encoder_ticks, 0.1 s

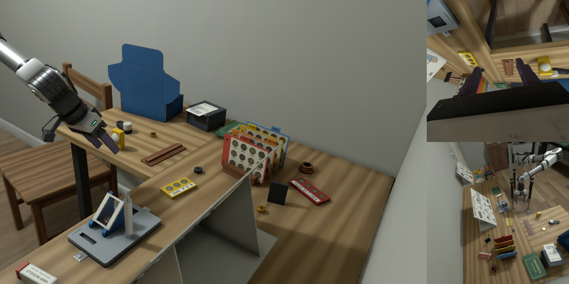R joints -70 108 96 130 112 63 81, 725 48 125, 53 6 -85, -42 88 -20, 72. Torso joints 617. Base. Camera 598 -798 606, 42 77 -48, 89 -44 9
1255,3279,3138,3525,3322,2766,2971,72,617,0,0,2048

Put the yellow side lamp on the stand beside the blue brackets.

1231,3270,3129,3443,3254,2808,3090,72,618,0,0,2048
